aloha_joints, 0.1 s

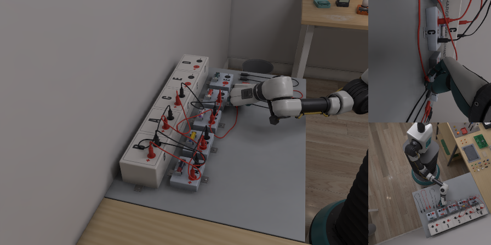R joints 25 6 79 -43 -71 3, 538 -416 833, -19 -68 -71, 96 -28 1, 0, tips 15 36 124, 16 59 126, 7 44 73, -10 41 64, -21 39 58. Torso joints 314. Base. Camera 1049 501 1576, -24 -74 -63, -95 33 -2
[0.442, 0.098, 1.376, -0.748, -1.234, 0.058, 0.00, 0.015, 0.036, 0.124, 0.016, 0.059, 0.126, 0.007, 0.044, 0.073, -0.010, 0.041, 0.064, -0.021, 0.039, 0.058, 0.314, 0.000, 0.000, 0.000]

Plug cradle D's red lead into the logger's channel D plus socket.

[0.440, 0.098, 1.371, -0.742, -1.237, 0.058, 0.00, 0.017, 0.053, 0.119, 0.020, 0.039, 0.118, 0.007, 0.044, 0.070, -0.010, 0.041, 0.061, -0.021, 0.039, 0.056, 0.314, 0.000, 0.000, 0.000]
